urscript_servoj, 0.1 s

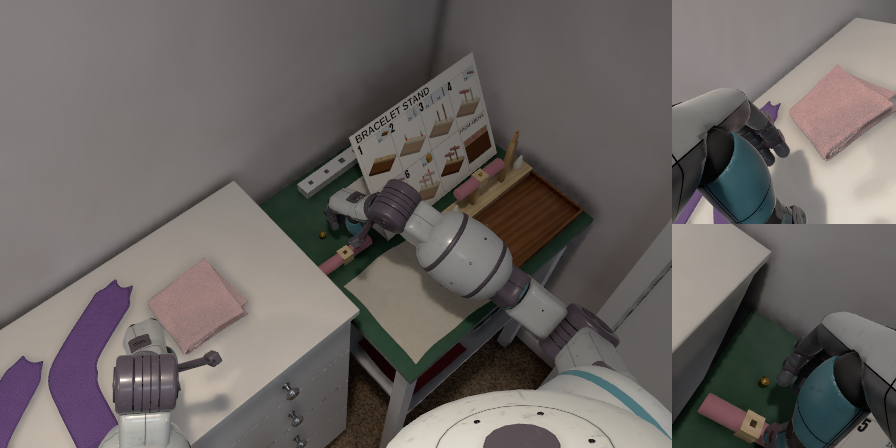R joints 38 34 -23 106 29 -77 22, 714 -239 122, 2 0 -100, 99 13 2, 46, tips 21 24 153, 30 91 154, 5 91 155. L joints 32 29 -8 134 26 -109 27, 561 241 265, -1 0 -100, -100 0 1, 60, tips 21 -18 153, 30 -98 154, 6 -98 154. Torso joints 539. Base. Camera 42 192 1364, 47 -28 -83, -51 -86 0
servoj([0.6587, 0.5965, -0.4067, 1.8554, 0.4988, -1.3390, 0.3837]) # right
rq_move(156) # right
set_thumb([0.021, 0.024, 0.153]) # right
set_index([0.030, 0.091, 0.154]) # right
set_middle([0.005, 0.091, 0.155]) # right
servoj([0.5655, 0.5075, -0.1364, 2.3420, 0.4556, -1.8953, 0.4646]) # left
rq_move(126) # left
set_thumb([0.021, -0.018, 0.153]) # left
set_index([0.030, -0.098, 0.154]) # left
set_middle([0.006, -0.098, 0.154]) # left
set_torso([0.539])
set_base([0.000, 0.000, 0.0000])

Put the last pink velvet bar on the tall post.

servoj([0.6261, 0.5802, -0.4204, 1.8237, 0.4652, -1.2794, 0.3809]) # right
rq_move(155) # right
servoj([0.5646, 0.5073, -0.1353, 2.3425, 0.4564, -1.8946, 0.4646]) # left
set_base([0.000, 0.000, -0.0001])
